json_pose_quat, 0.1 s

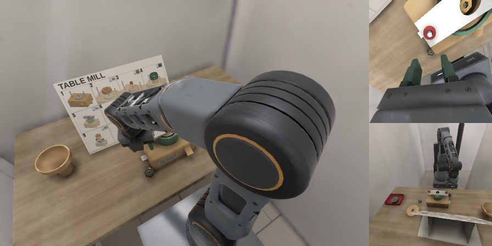R 360 79 164, 11 -10 -99, -39 -92 5, 45. Base. Camera 6 128 662, 56 -33 -76, -51 -86 0
{"arm": {"position": [0.360, 0.079, 0.164], "rotation": [0.037, 0.978, -0.196, 0.066], "gripper": 0.045}, "base": [0.000, 0.000, 0.000]}

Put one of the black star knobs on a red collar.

{"arm": {"position": [0.331, 0.097, 0.151], "rotation": [0.043, 0.942, -0.315, 0.110]}, "base": [0.000, 0.000, -0.001]}
